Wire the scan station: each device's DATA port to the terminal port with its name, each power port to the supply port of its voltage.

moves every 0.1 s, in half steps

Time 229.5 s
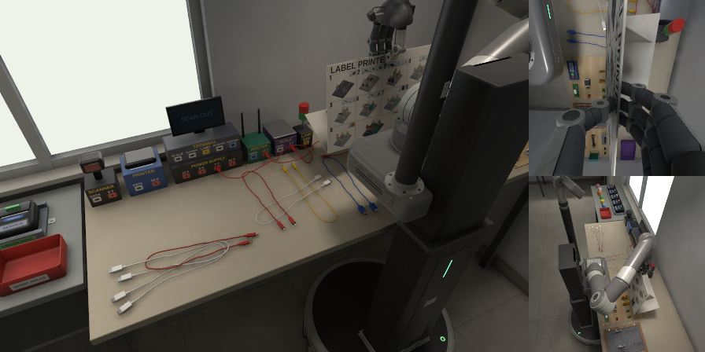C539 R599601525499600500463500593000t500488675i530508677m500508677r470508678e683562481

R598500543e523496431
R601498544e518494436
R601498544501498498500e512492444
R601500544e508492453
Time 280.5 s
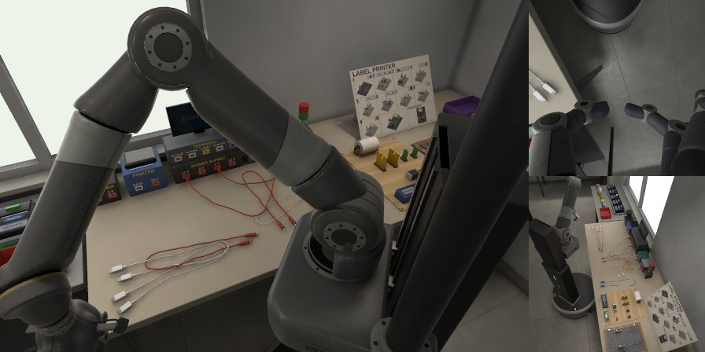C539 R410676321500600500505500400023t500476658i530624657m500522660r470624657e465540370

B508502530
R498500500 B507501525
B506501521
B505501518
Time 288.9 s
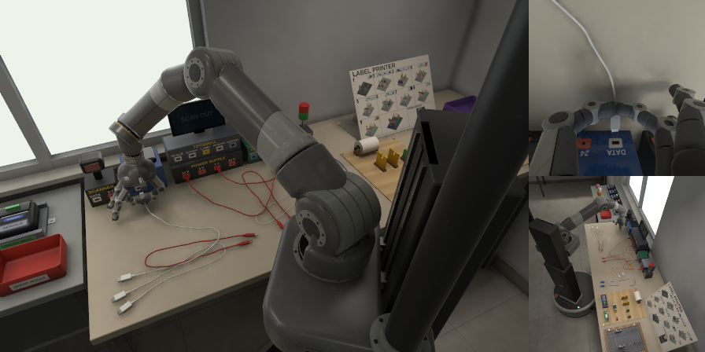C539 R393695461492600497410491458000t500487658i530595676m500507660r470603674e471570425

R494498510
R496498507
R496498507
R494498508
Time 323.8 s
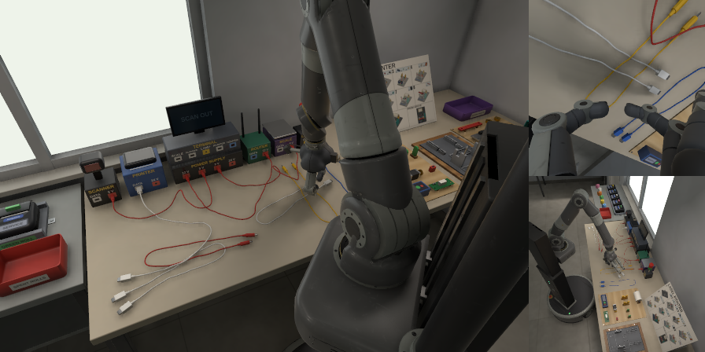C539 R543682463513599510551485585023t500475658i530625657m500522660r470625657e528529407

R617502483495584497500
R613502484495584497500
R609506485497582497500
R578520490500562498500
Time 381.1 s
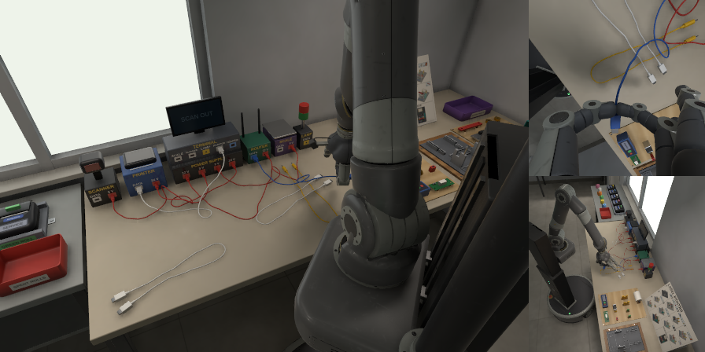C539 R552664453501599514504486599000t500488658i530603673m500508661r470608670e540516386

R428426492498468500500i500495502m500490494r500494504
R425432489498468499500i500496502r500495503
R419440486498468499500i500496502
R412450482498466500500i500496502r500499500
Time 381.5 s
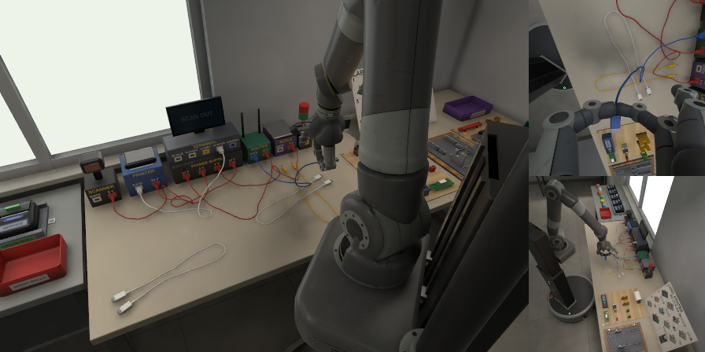C539 R535649451498599513479487597000t500488658i530598675m500508661r470602673e542512371

R408462474498466500500i500497501r500499500
R406472468498468500500r500498501
R406478467498470500500r500496502
R405480465498470500500
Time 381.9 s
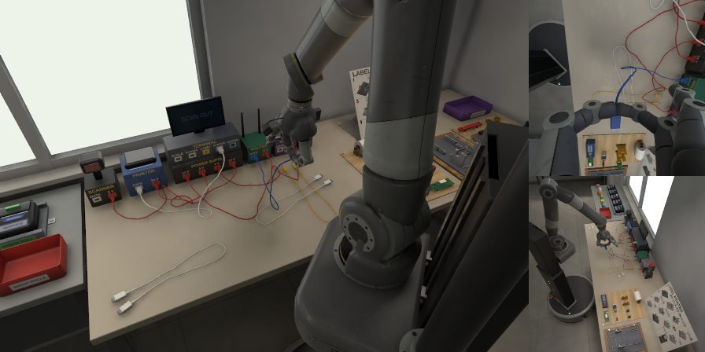C539 R515642444496599511455488589000t500488658i530595676m500508661r470600674e543510365

R405482465498468500500
R405482465498468500500r500498501
R404482465498468500500
R404482465498468500500
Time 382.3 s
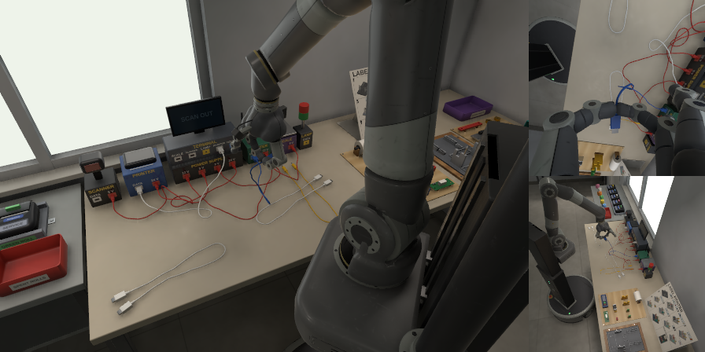C539 R493637437494599509435489575000t500488658i530595676m500508661r470597676e540510363

R405480465498470500500
R406482468498468500500
R406494485498460500500
R412508508498454500500
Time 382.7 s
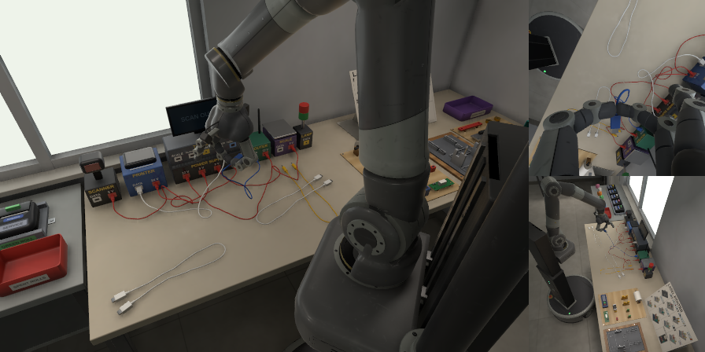C539 R472634430493600506417491555000t500488658i530595676m500508661r470597676e534512366

R445526546498454500500
R481542576498458500500
R507550591500462502500
R516552593500466502500
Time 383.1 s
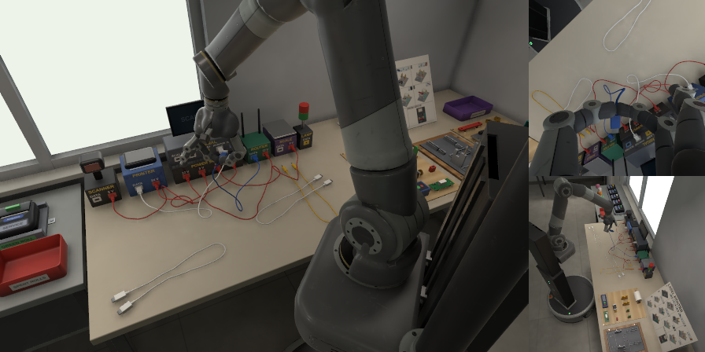C539 R465642444492600502404492525000t500488658i530595676m500508661r470597676e523517380

R519552590500470500500
R519552590502470500500
R519550592502470500500
R519550592502470500500
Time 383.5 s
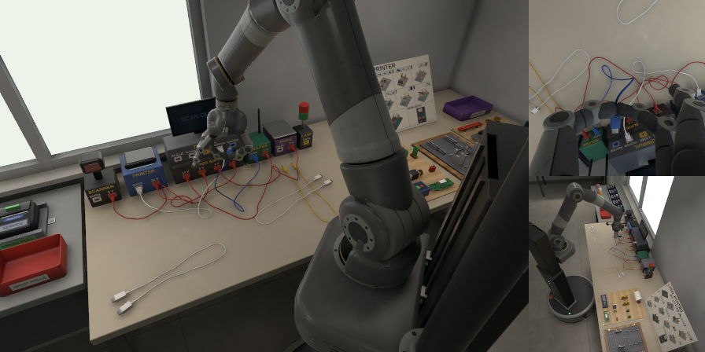C539 R469654464493600500400493501000t500488658i530595676m500508661r470597676e517526398

R519550590502470500500
R519550588502470500500
R517550589502468501500
R516552587500470502500
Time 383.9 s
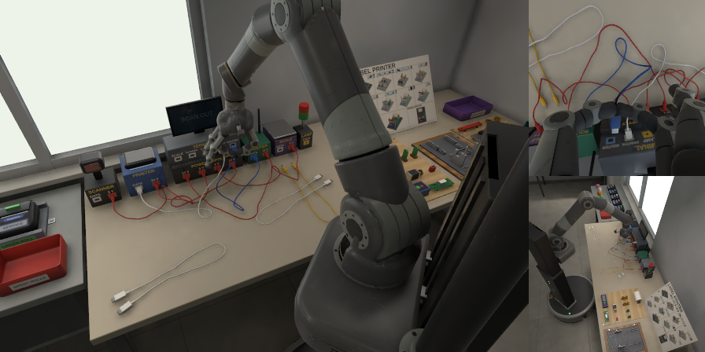C539 R473665484493600498403493477000t500488658i530595676m500508661r470597676e517539415

R513550581500474500500
R506548568502478500500
R497544550502484500500
R492538535502492500500
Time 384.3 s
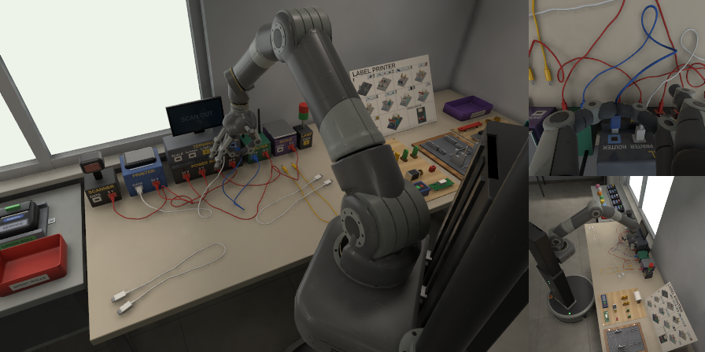C539 R474676499494600496408493461000t500488658i530595676m500508661r470597676e516554428

R494522518
R497506503502500501500
hold
hold
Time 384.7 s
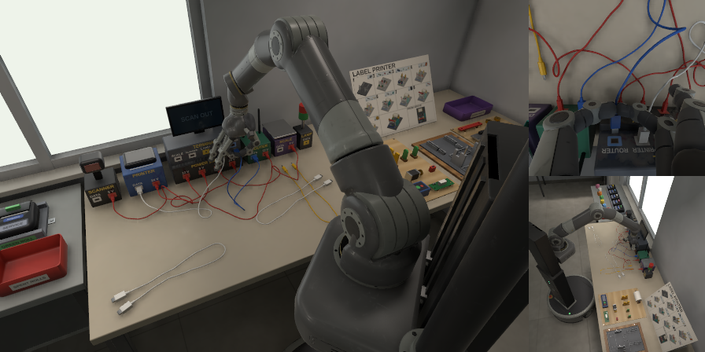C539 R473679501494600497409493460000t500488658i530595676m500508661r470597676e515557429

hold
R500500500
hold
hold
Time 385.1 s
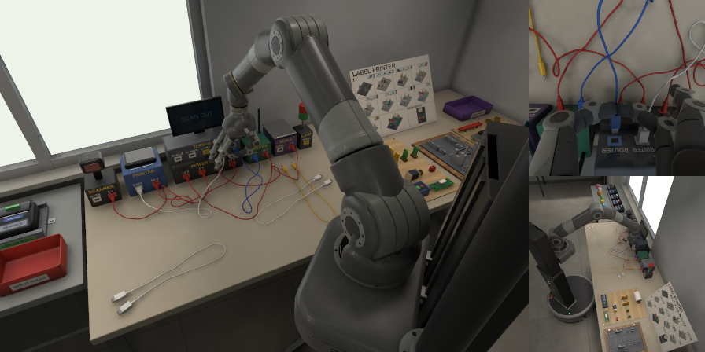C539 R473679502494600497409493460000t500488658i530595676m500508661r470597676e515556429

hold
hold
hold
hold
R499498502
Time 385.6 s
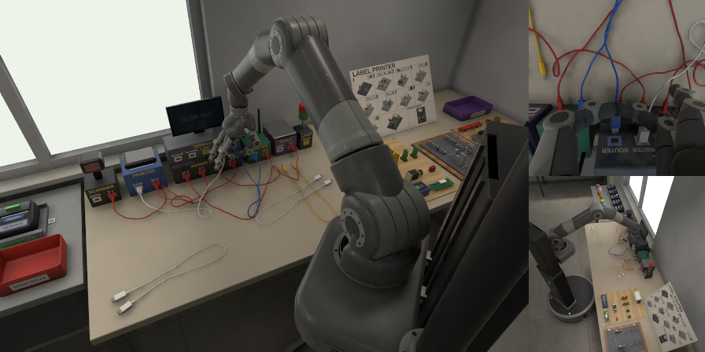C539 R473679502494600497409493460000t500488658i530595676m500508661r470597676e515556429

R497494507
R497494507
R497494507
R497494507
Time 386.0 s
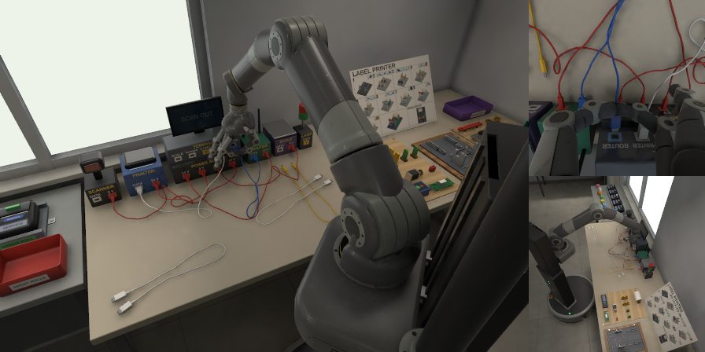C539 R473678503494600497409493460000t500488658i530595676m500508661r470597676e515557430

R497494507
R496498507
R496502507
R497506507
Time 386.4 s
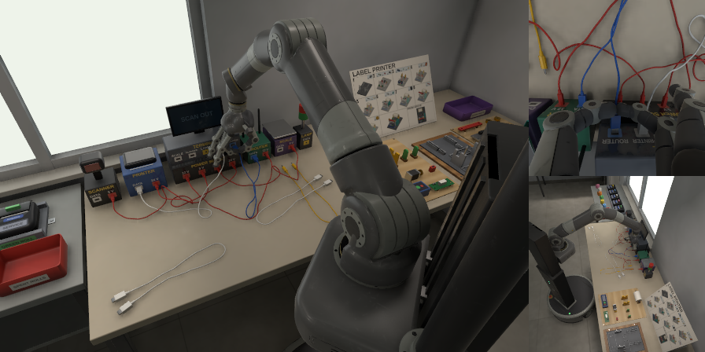C539 R472677505494600497409493460000t500488658i530595676m500508661r470597676e515558430

R497506507
R497502507
R497498505
R497494505500496500500
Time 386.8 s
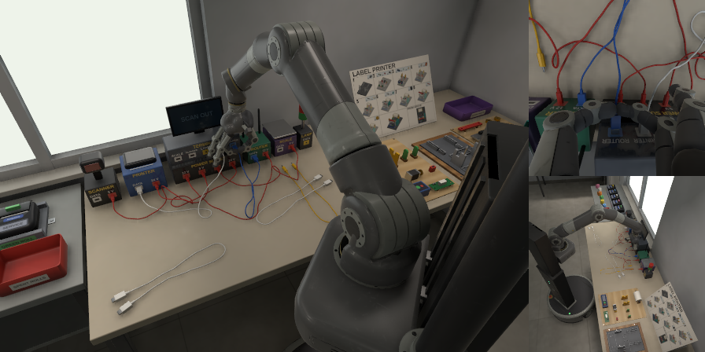C539 R472678506494600497409493460000t500488658i530595676m500508661r470597676e514560431

R497490507502492500500
R496490509502490500500
R494490512500492500500
R495494514500494500500
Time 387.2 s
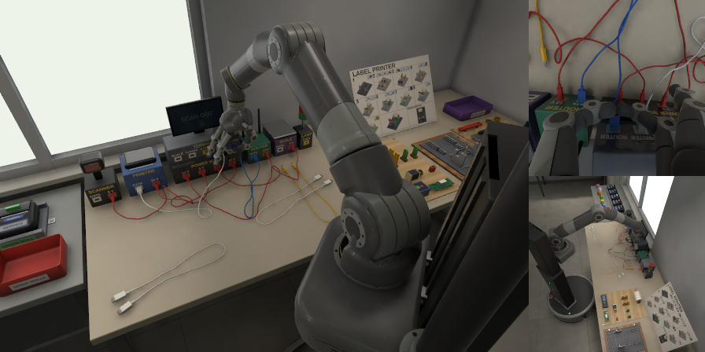C539 R471676507494600497411493454000t500487658i530595676m500507661r470597676e514561431

R493496514
R491494516
R492494520502500501500
R493494522
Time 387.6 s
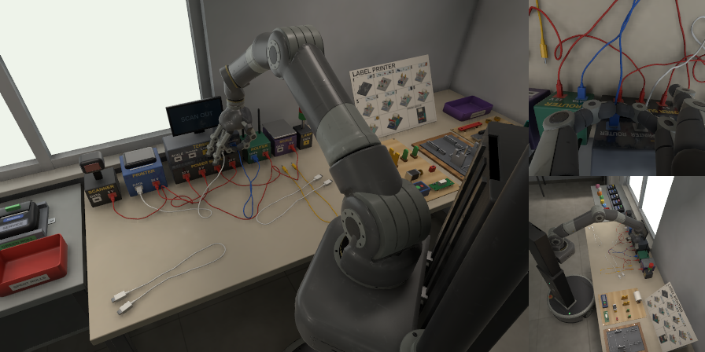C539 R471676508494600496412493454000t500487659i530595676m500508661r470597676e514562432

R491494523
R487494524
R486494526
R487494526
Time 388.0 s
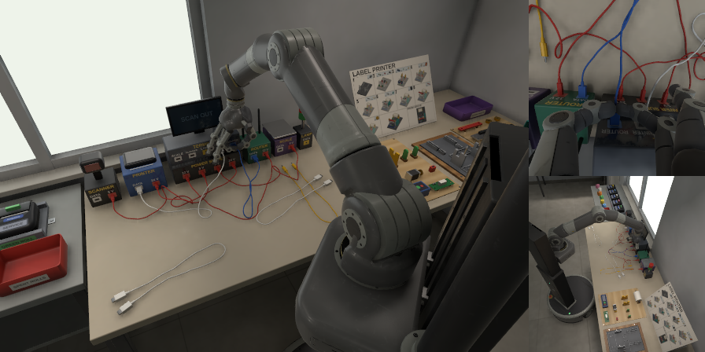C539 R470676509494600496411493454000t500487659i530595676m500508661r470597676e514564433

R499504502500500500500
hold
R499502502
hold
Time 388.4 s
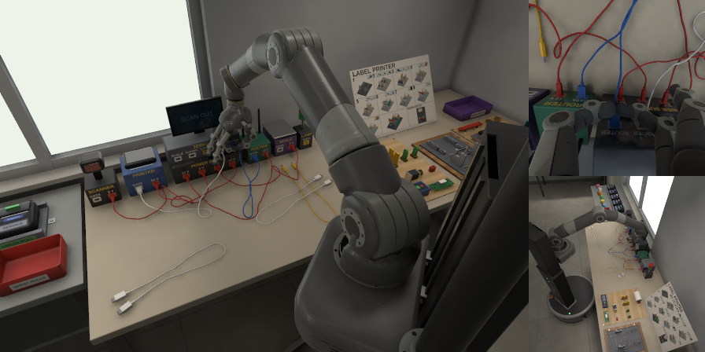C539 R470677509494600496411493455000t500487659i530595676m500508661r470597676e514563433

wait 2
R498500500
hold
R500500498t500504497i500508496m500494496r500507496
Rt500498498i500520489m500503498r500519488
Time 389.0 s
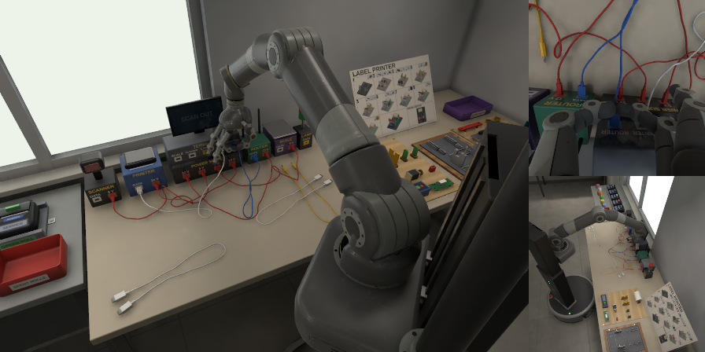C539 R470677509494600496411493455000t500487659i530596676m500508661r470598675e514563433

Rt500495499i500520488m500508499r500519488
Rt500494499i500516489m500510499r500516489
Rt500494500i500514489r500513490
Rm500503500
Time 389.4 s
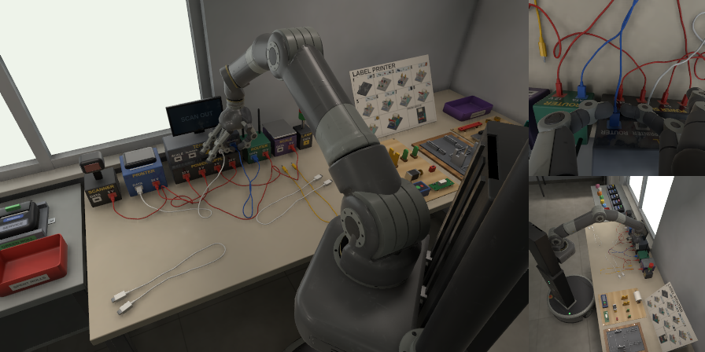C539 R470677509494600496411493454011t500482658i530618662m500516660r470619661e514563433

R500500500t500499500
R501494498t500497500m500504500
R508472490t500496500m500505500
R520450481500502500500
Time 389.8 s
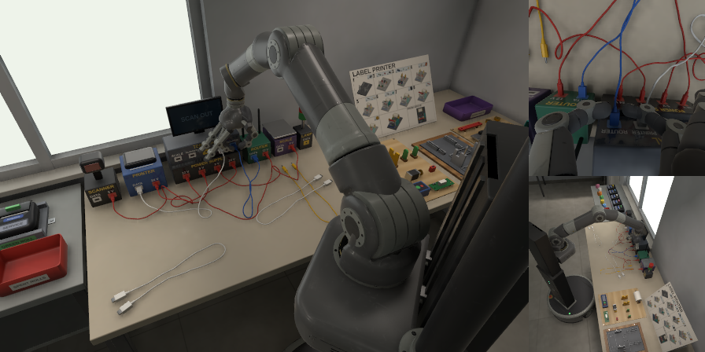C539 R471674508494600496411493454018t500479657i530624657m500520660r470625657e515561432

R553454481499506502500
R589472487499510502500
R613488492497512505500
R618492493497514505500
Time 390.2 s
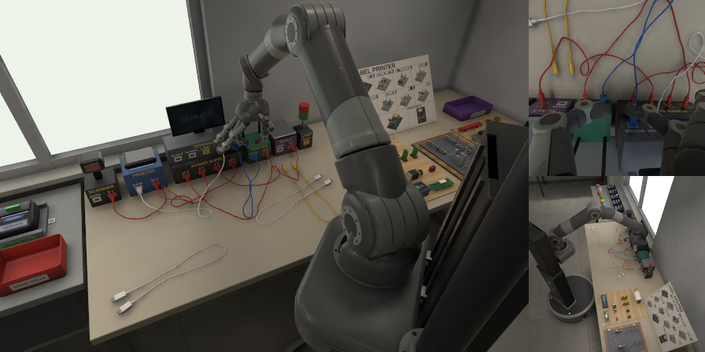C539 R488667505492600496409491460022t500476657i530624657m500522660r470625657e525549428

R618494495499514502500
R614500496499512502500
R598518496499512502500
R575534497499510502500
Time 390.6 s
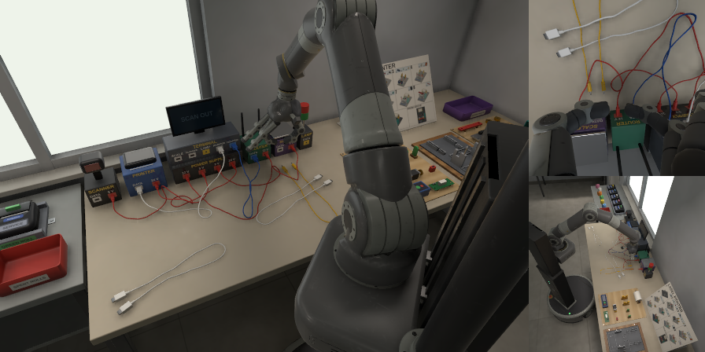C539 R513668503488599496405488470022t500476657i530624657m500522660r470625657e538544426

R543546498499506502500
R518550500
R506550501500502500500
R500552500
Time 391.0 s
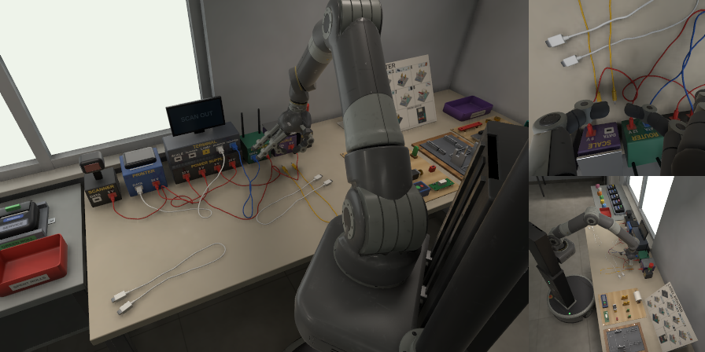C539 R519679503487599496405486473022t500476657i530624657m500522660r470625657e542549430

R500552500500502500500
R500548498
R500528500
R500508500
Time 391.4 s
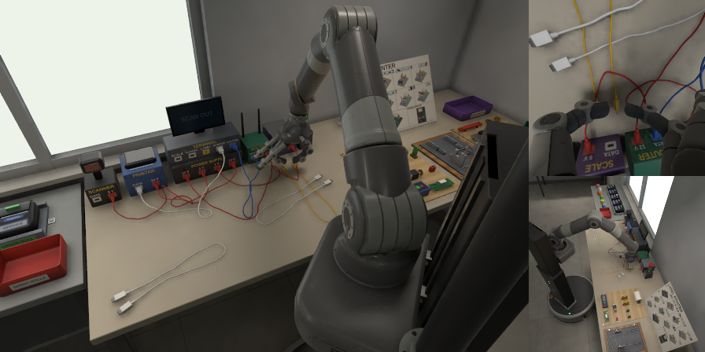C539 R519689503487599496404486474022t500476657i530624657m500522660r470625657e542554434

hold
R500500498
R500504498t500502500m500498500
R498522499502498500500i500499501m500498499r500499501
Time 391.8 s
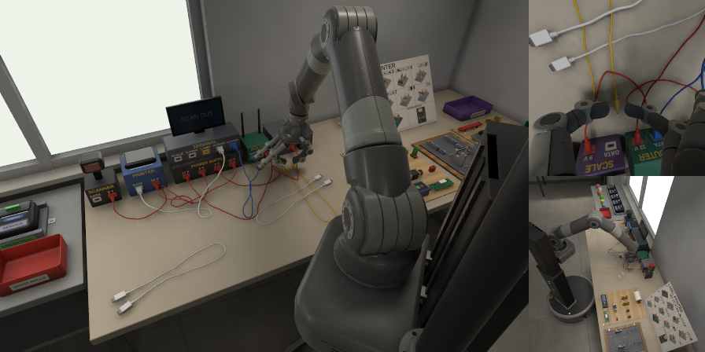C539 R519689503487599496404486474022t500476657i530624657m500522660r470625657e542554434

R495542497502496500500t500504500i500501500m500497500r500500499
R495546497500496500500t500501500i500500501m500499500r500499500
R496538499t500502499i500496503m500496499r500498501
R498528499t500499500i500499500m500499500r500503497
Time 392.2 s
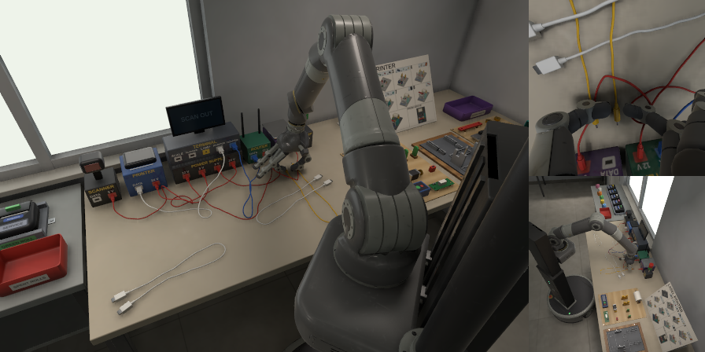C539 R518698503487599496405486472017t500479657i530623658m500519659r470619662e541559437

R495522497t500501499i500499501m500497499r500504497
R498514499t500500501i500503498m500500501r500506494
Rt500502500i500498502m500497499r500503497
Rt500504499i500493506m500494497r500496503
